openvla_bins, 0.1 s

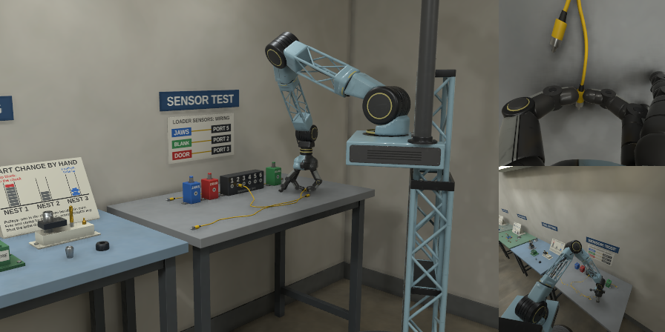R 266 118 2431, -1 99 17, -94 -6 33, 5, tips 0 -17 157, 30 110 168, 0 11 159, -30 110 168. Base. Camera 1397, 0 -98 -17

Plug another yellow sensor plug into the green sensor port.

128 122 127 128 128 128 0 128 128 128 128 126 129 128 128 128 128 126 129 128 128 128
